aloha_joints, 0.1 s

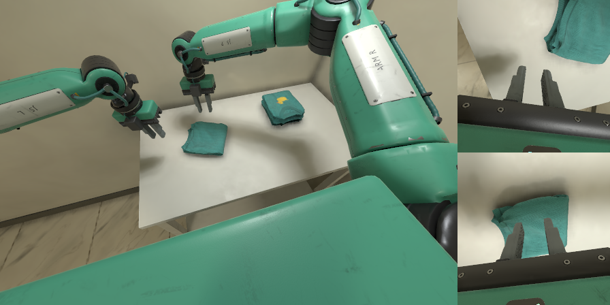R joints 107 16 -115 81 -66 83 79, 627 -75 109, -14 -10 -98, -37 -92 15, 30. L joints 94 40 -91 113 -86 79 -126, 527 105 128, 3 -19 -98, -33 -93 17, 24. Torso joints 529. Camera 125 -20 529, 54 -16 -82, -29 -96 0
[1.637, 0.699, -1.581, 1.976, -1.492, 1.388, -2.199, 0.22, 1.869, 0.285, -2.014, 1.405, -1.151, 1.442, 1.384, 0.28, 0.529]

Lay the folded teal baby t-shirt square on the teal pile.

[1.658, 0.744, -1.583, 2.001, -1.477, 1.433, -2.201, 0.24, 1.883, 0.355, -2.026, 1.497, -1.188, 1.391, 1.404, 0.28, 0.532]
